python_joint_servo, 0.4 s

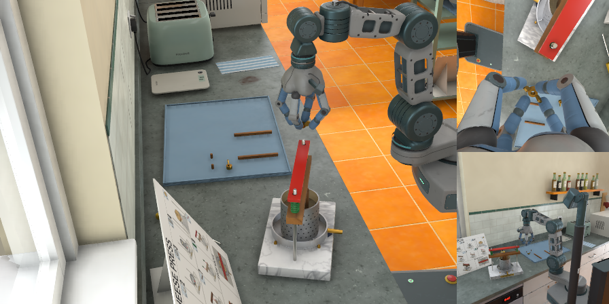R joints -24 8 0 88 5 91 37, 526 149 1152, 1 0 -100, 89 -45 1, 37, tips 0 -28 157, 19 0 154, 0 28 157, -20 0 154. Torso joints 596. Base. Camera 664 1515 1927, 4 -85 -53, -100 -1 -6
arm.servo_j([-0.419, 0.147, 0.006, 1.537, 0.093, 1.589, 0.646])
arm.gripper.move(0.037)
arm.move_thumb(0.000, -0.028, 0.157)
arm.move_index(0.019, 0.000, 0.154)
arm.move_middle(0.000, 0.028, 0.157)
arm.move_ring(-0.020, 0.000, 0.154)
torso.move(0.596)
base.move(0.000, 0.000, 0.000)

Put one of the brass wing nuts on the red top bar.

arm.servo_j([-0.472, 0.122, 0.033, 1.369, -0.027, 1.733, 0.761])
arm.gripper.move(0.023)
arm.move_thumb(0.000, -0.026, 0.156)
arm.move_index(0.024, 0.000, 0.155)
arm.move_middle(0.000, 0.023, 0.155)
arm.move_ring(-0.024, 0.000, 0.155)
torso.move(0.595)
